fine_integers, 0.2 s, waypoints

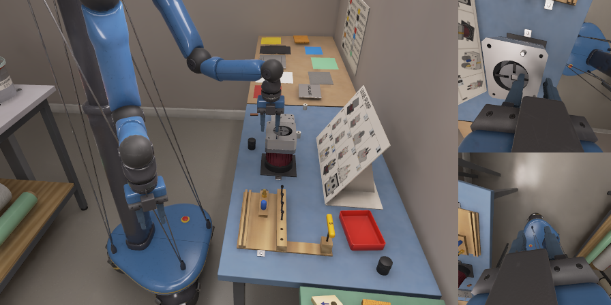R 239 -515 1002, 0 0 -100, -88 -47 0, 40. L 527 -14 997, 1 0 -100, -100 -2 -1, 42. Base. Camera 539 -1079 1650, -13 80 -59, 99 14 -3
23919,-51542,100185,-26944,16134,29,3967,52669,-1450,99716,-22320,21936,-113,4174,0,0,0

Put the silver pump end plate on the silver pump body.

23898,-51532,100193,-26940,16112,105,3967,52699,-1107,100650,-22322,22006,-158,4174,-29,-12,-2
